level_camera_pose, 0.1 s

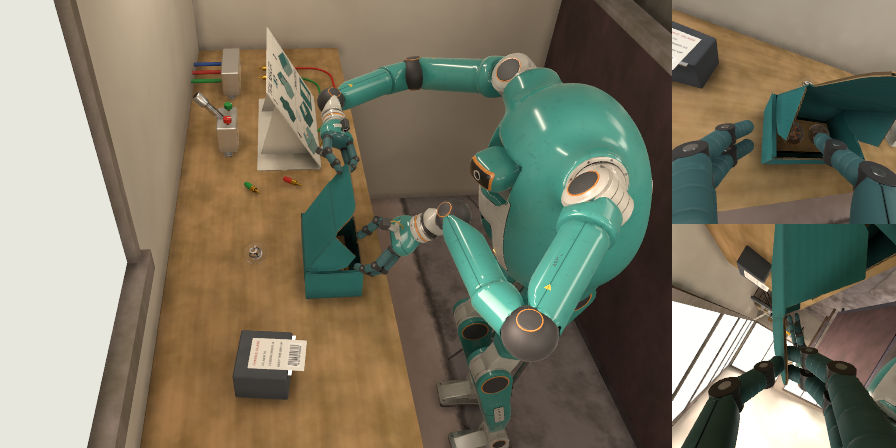R 35 892 1202, 12 22 -97, 80 56 23, 0, tips 0 -7 144, 12 7 146, -12 6 147. L 83 965 1001, -74 64 22, -1 -33 94, 66, tips 0 42 146, 12 -41 147, -12 -41 147. Base. Camera 1129, 2 66 75, 100 -2 0
R509723550512522403580556523000t500500500i500500500m500500500 L521741500426564522499467594066t500500500i500500500m500500500 B500500500

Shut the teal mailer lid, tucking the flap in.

R510724551510523403573565522000t500527482i500477487m500475486 L522738498429566525512476596066t500501500
